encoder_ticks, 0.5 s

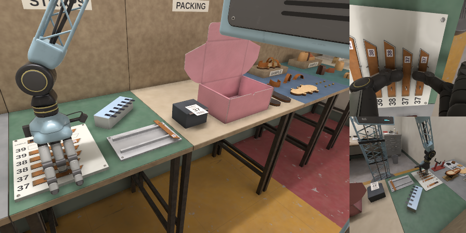R joints -10 82 29 86 -57 32 -103, 615 350 19, -9 2 -100, -99 14 9, 19, tips 0 -22 157, 30 123 158, 0 20 160, -30 124 157. Torso joints 785. Base. Camera 12 442 496, 64 -60 -49, -66 -75 5
1937,2977,2378,3028,1401,2412,879,19,0,-22,157,30,123,158,0,20,160,-30,124,157,785,0,0,2048

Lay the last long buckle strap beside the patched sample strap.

1905,2889,2298,3134,1361,2281,1036,31,0,-28,157,30,125,156,0,26,160,-30,124,157,785,0,0,2048
